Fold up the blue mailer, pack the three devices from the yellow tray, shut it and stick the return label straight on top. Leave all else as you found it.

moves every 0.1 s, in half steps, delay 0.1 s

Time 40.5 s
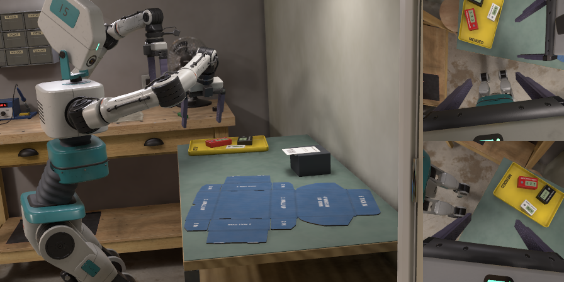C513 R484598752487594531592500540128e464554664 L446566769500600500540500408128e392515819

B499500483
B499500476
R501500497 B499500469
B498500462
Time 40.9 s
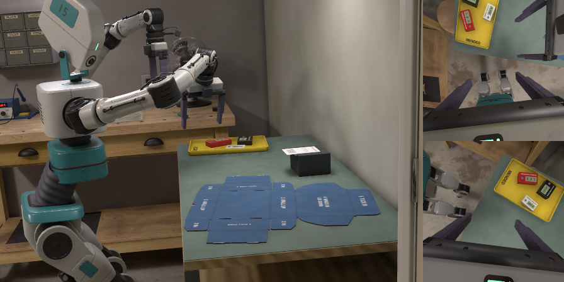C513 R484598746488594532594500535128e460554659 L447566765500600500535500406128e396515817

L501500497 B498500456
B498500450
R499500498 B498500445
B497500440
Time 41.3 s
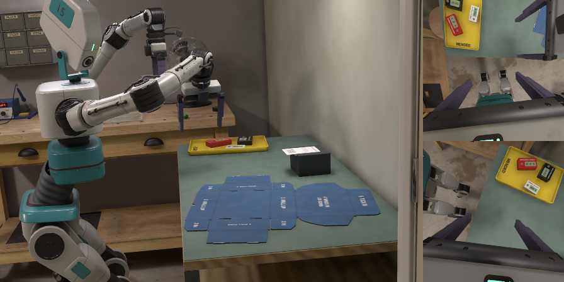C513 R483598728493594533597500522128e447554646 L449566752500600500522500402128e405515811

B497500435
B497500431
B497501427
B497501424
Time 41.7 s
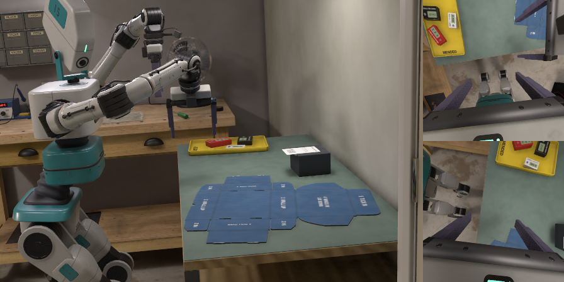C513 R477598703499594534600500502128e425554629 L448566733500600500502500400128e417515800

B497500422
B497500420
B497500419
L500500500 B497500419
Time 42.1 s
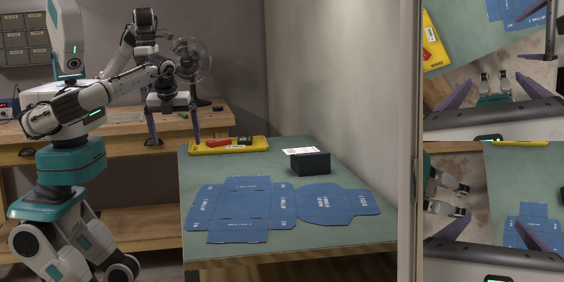C513 R463598675508594533598500478128e395554616 L443566711500600500478500402128e428515783

B496500419
R499500498 B496500419
B497501421
B497501423
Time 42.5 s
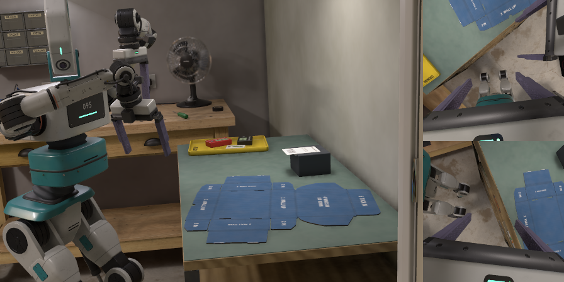C513 R441598650516594530589500454128e361554610 L431566690500600500454500411128e435515763

B497500426
B497500429
R500500500 B497500433
B498500437
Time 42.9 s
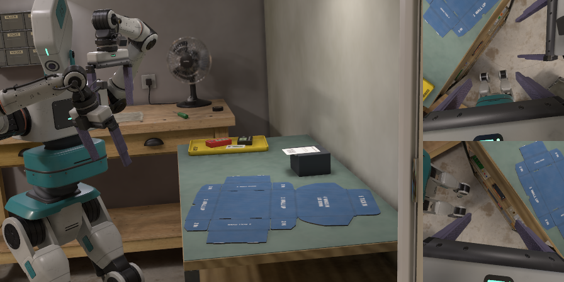C513 R417598632522594526576500435128e330554612 L416566674500600500435500424128e437515744

B498500442
B498500447
R501500502 B498500453
B498500459
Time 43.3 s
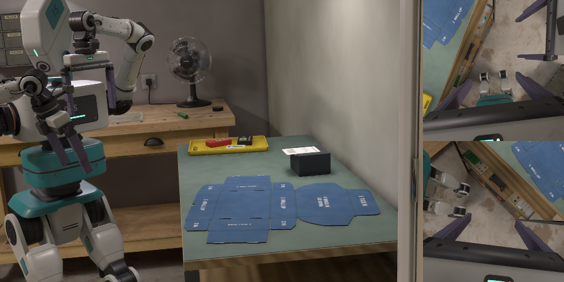C513 R395598623527594521563500422128e306554619 L402566664500600500422500437128e436515729

B498500466
L501500502 B499500473
B499500479
R503500501 B500500486
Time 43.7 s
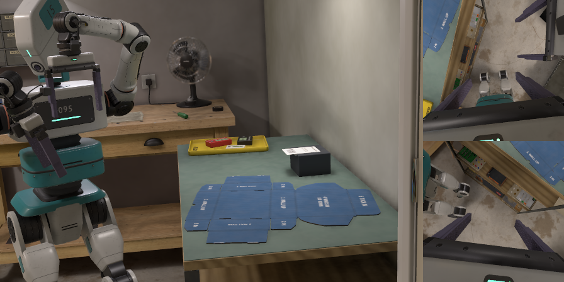C513 R382598619529594518554500416128e292554625 L393566660500600500416500446128e434515720

R503500501 B500500494
L503500501 B503500498
B511500497
B521500494
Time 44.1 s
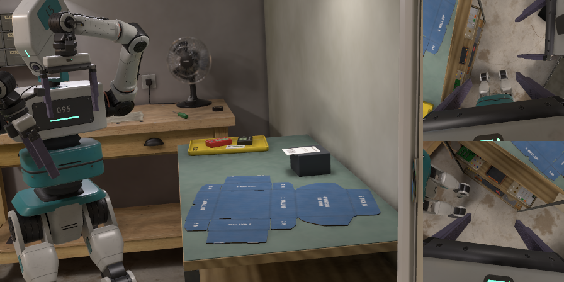C513 R379598619529594517552500414128e290554627 L391566658500600500414500448128e433515718

B531500492
B540500489
B548500487
B554499485
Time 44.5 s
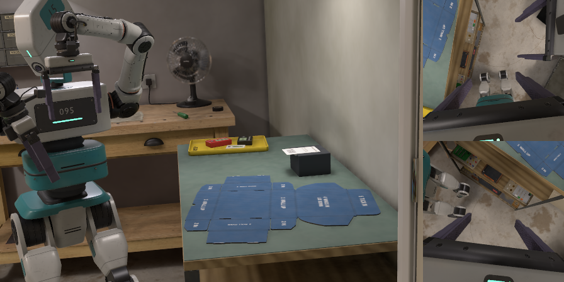C513 R383598607530594516550500413128e293554617 L396566647500600500413500451128e440515705

B559499484
B563499482
B566499482
B566499482
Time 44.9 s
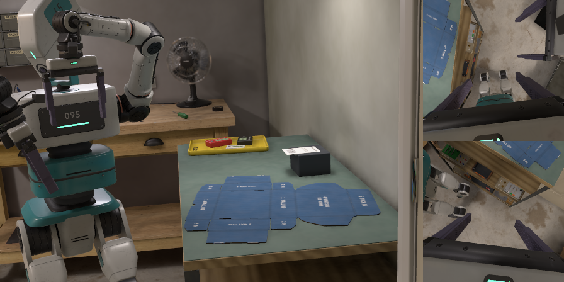C513 R389598583530594515545500411128e300554597 L404566622500600500411500455128e450515678

B565499482
B563499482
B560499483
B554499485
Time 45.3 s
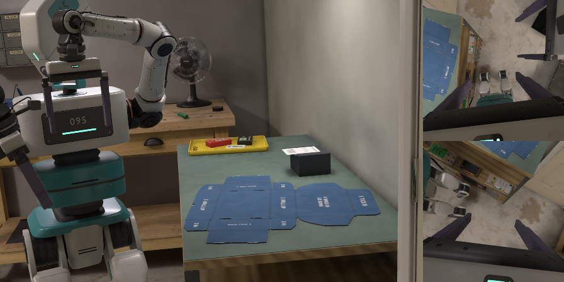C513 R394598555531594513540500408128e306554575 L411566593500600500408500460128e461515647

B548499487
B540499489
B532500491
B522500494
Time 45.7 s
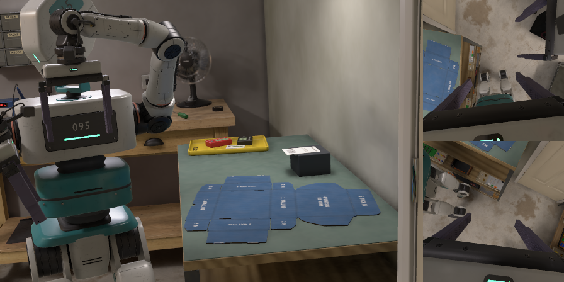C513 R397598534532594512536500407128e310554558 L416566571500600500407500464128e468515623

B512500497
B504500500
B500500506
B499500515
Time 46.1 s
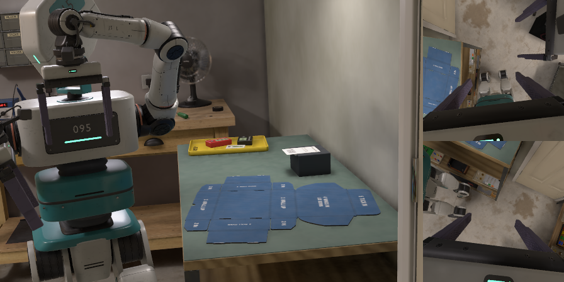C513 R398598528532594512535500406128e311554553 L417566565500600500406500465128e470515616

B500500525
B501500533
R503500501 B501500541
B500500549
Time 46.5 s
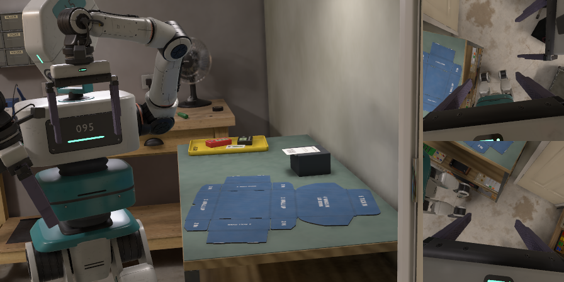C513 R407598529531594514542500409128e319554547 L423566567500600500409500458128e472515622

B500500556
L501500502 B500500561
R502500499 B500500567
B500500571
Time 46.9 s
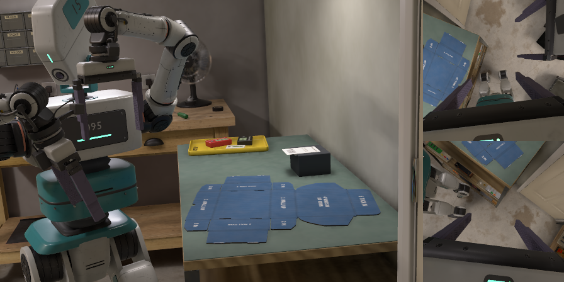C513 R428598534528594519556500417128e338554536 L438566574500600500417500444128e477515636

B501500575
B501500577
L502500499 B500500579
B500500579
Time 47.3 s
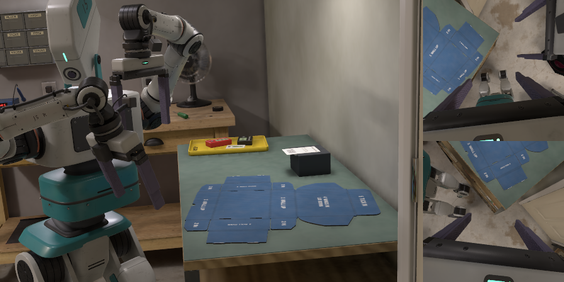C513 R455598545523594525574500433128e367554527 L455566586500600500432500426128e479515656

B500500579
R500500500 B500500577
B500500575
B500500571
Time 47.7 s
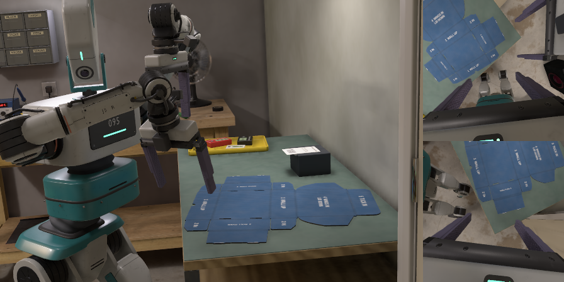C513 R480598563516594530588500453128e399554525 L470566604500600500452500412128e476515677

B500500566
B500500561
B500500555
B500500548
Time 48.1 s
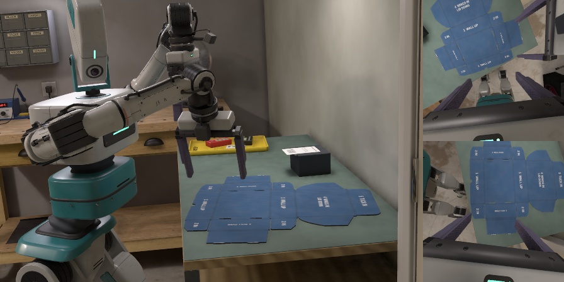C513 R497598584509594532596500472128e426554529 L479566621500600500472500404128e470515694

B500500541
R499500498 L499500498 B500500533
B500500524
B500500514
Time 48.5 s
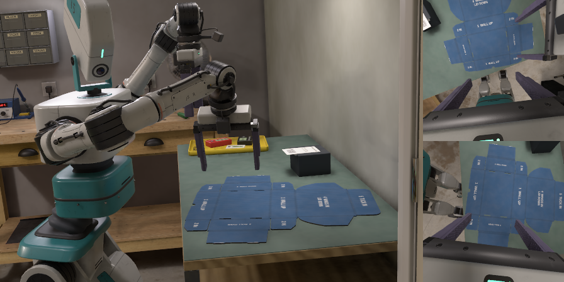C513 R506598598505594533599500485128e442554535 L483566633500600500485500401128e464515704

R499500498 L499500498 B500500506
hold
hold
R500500500
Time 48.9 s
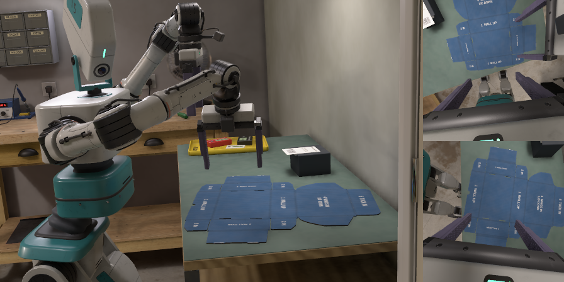C513 R507598601504594534599500487128e445554536 L483566635500600500487500401128e463515706

hold
hold
R502516503500500500492 L534528525500500500481
R506534508500500500485 L571556550500500500463
R510542510 L585566560
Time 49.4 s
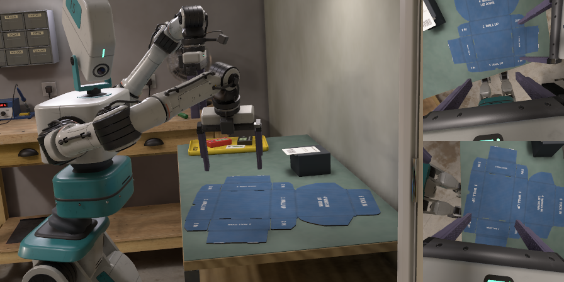C513 R507600601505594534599500487128e445555536 L488570639500600500487500401128e464516707

R508540509500500500482 L583564560500500500460e530532543
R506538508 L580562559500500500460
R505538511500500500496 L580562559502500499460
R507538514 L583564560502500499469
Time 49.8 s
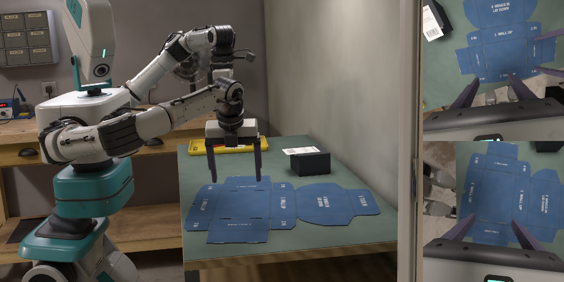C513 R509609604505594534599500487102e447559536 L507584652499600500487500401074e472524717

R506538515 L581564558499500498471
R504536517 L581564558e522538521
R502534520e510506508 L583562560502498499482e518536512
R503532522e511508509 L581562558
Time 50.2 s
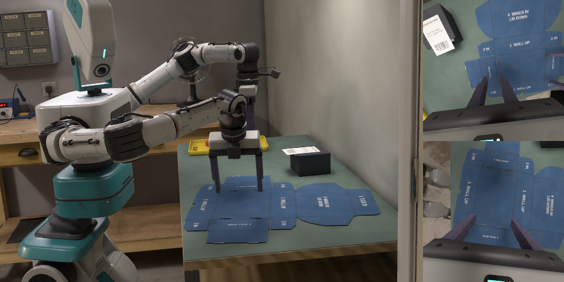C513 R510618607504594534599500487102e449562537 L526599664499600500487499401024e478534723

R504532524500500500497e511510509 L579564557499500498483
R503534525500500500497e512510511 L575570553
R503532525500500500497e514510513 L565580545
R502532523e514514513 L540598526502500499500
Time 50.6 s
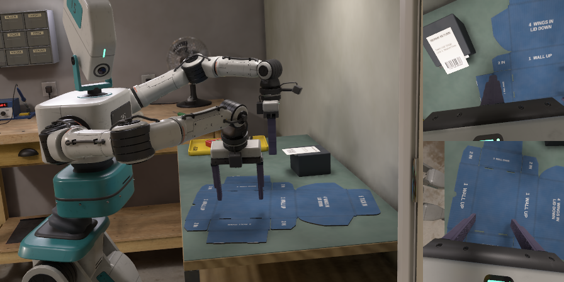C513 R511625613504594533599500488102e452564540 L543614676499600499488499401000e483544724

R503530522e508512509 L515604507
R502518513e507508507 L502566499
R501504504e500498500
Re499500498 L499498498
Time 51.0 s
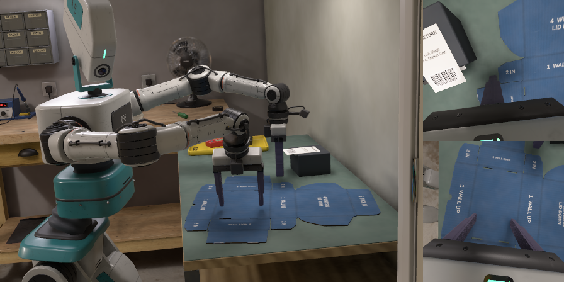C513 R512630616504594534599500487099e454566542 L546631679499600500488500401000e487554723

hold
hold
hold
hold
hold
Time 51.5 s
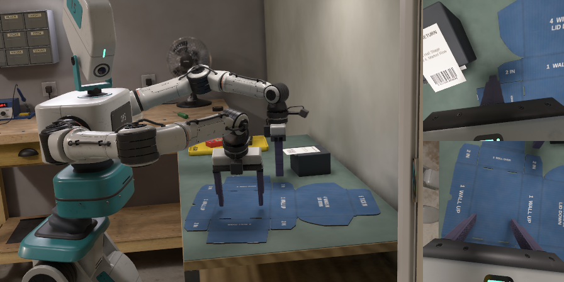C513 R511630616504594534599500487099e454566542 L546631678500600500488500401000e487554723

R500514500 L502510499
R500526500 L501520497
R500532500 L499524496
R501530502 L498520494
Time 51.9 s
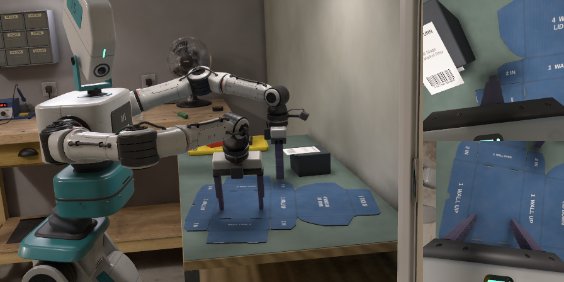C513 R512634616504594534599500487099e454568542 L546634678500600500488500401000e487555723

R500526500 L499512488
L501504484
L501486487493500500500
L501470484484500501500
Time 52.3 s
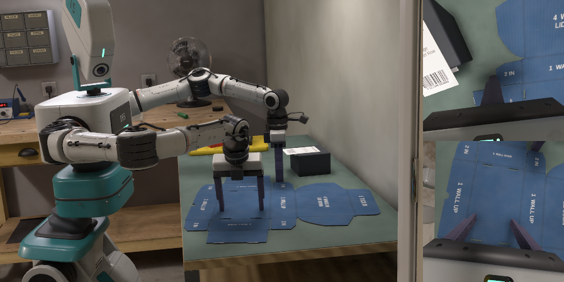C513 R512634616504594534599500487099e455568542 L546635677500600500488500401000e488556722

L501462480478500503500
L500462471477500502500
L499458452478500500500
L497456432482502503500e499486481
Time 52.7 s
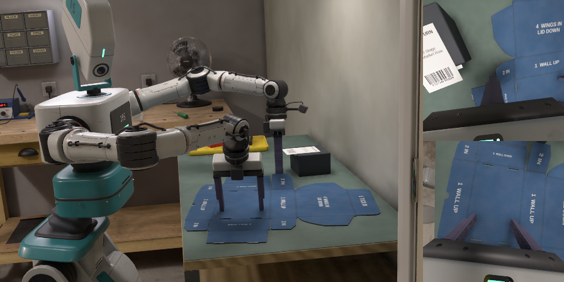C513 R512634616504594534599500487099e455568542 L545627674499599486489486402000e486555727

L493472410e505488451
L493500402503502501500
L493534410516500499500
L496562425528500498500
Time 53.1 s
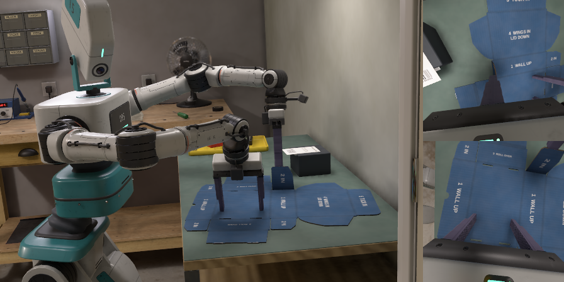C513 R512634616505594534599500487099e455569542 L543618656498599483488483402000e487552718

L498568441525500497500
L498562455518500497500
L500544478
L503512493
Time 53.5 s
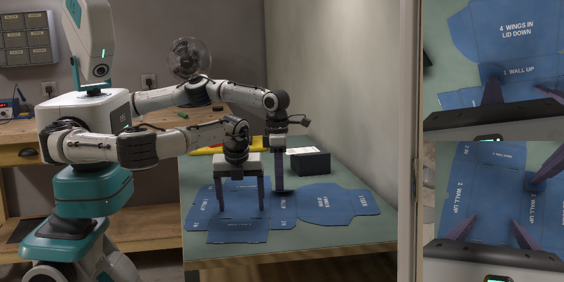C513 R512634616504594534599500487099e455569542 L542633645499600500488500401000e487559696

L504472509494500499500
L506446523491500501500e498462540
L507444539484500501500
L503454547480502502500
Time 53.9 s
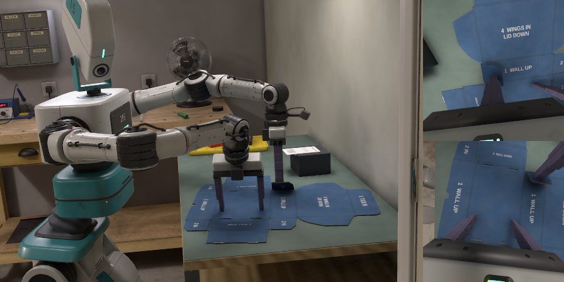C513 R512634616504594534599500487099e455569542 L542625648500600495488495401000e487556699

L489454551485500503500
L466454550497500502500
L439480549506500501500e477458579
L419512549507500500500e472464583
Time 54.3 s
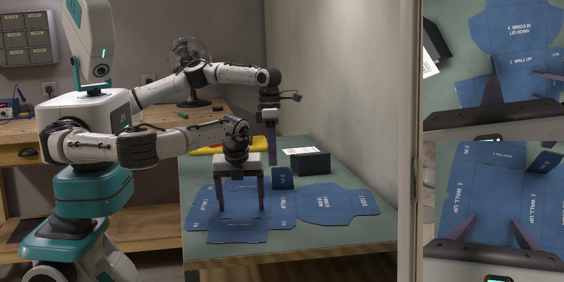C513 R512634616504594534599500487099e454569542 L537615660499599487488487402000e486549719

L410528550508500502500e470474579
L409528551508500502500e470482572
L410526550508500502500e468484566
L409528551508500502500e468488559
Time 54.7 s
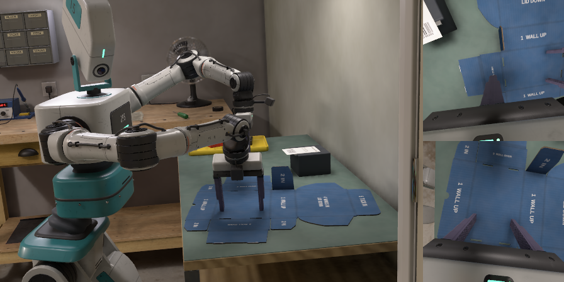C513 R512634616504594534599500487099e455569542 L517620671501600493488493401000e479542737

L410528550507500503500e467492557
L414530548507500503500
L427546536507500503500
L447562522507502503500
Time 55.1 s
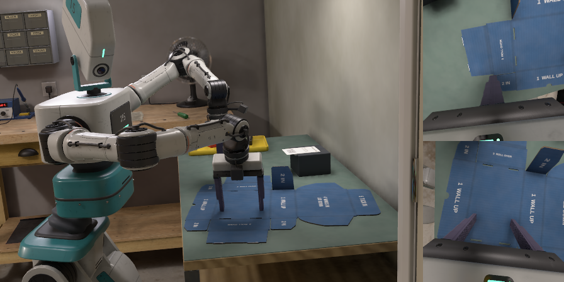C513 R512634616504594534599500487099e455568542 L498627682501600498488498401000e472540750

L472552509
L494530502501500502500
L502512492
L500502486498500501500
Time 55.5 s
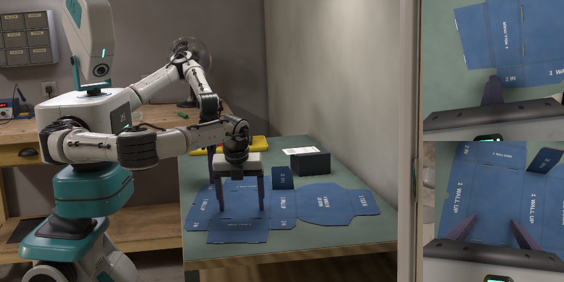C513 R512634616504594534599500487099e455568542 L492636684500600500488500401000e472543752

L501484487492500503500
L500468483484500501500e481496525
L501462480478500500500e475502534
L500462471475502503500e477506533
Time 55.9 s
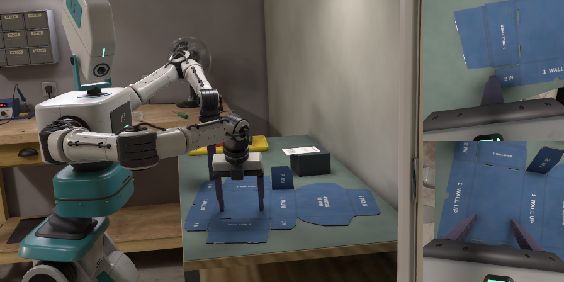C513 R512634616504594534599500487099e455568542 L492631683500600494488494401000e471543754

L499458452478502503500
L497454432482500503500
L494472414
L494500407500500500500
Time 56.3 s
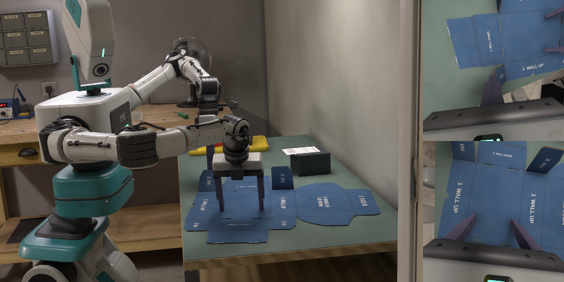C513 R512634616504594533599500487099e455568542 L491620673498598482488481402000e468542757

L495530411514500500500e548470384
L495534423525500497500
L496552442522500497500
R500526500500500500500 L498564458516500499500
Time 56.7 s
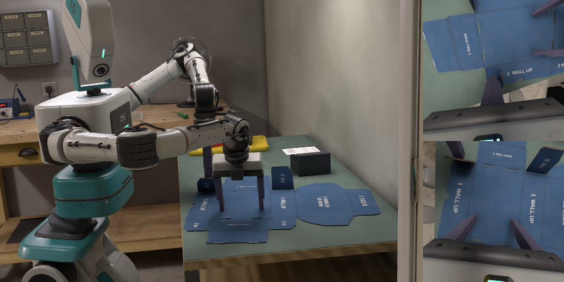C513 R512634616504594534599500487099e455568542 L489626655499600495488495401000e477536733

L501544480
L503510493
L504472509494500499500
L506448523491500501500
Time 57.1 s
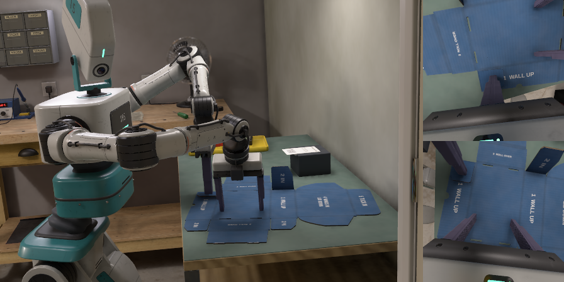C513 R512634616504594534599500487099e454569542 L488632652500600500488500401000e481538721

L506446537482500503500e472488585
L507452546478500503500
L507448541485500503500
L505444528
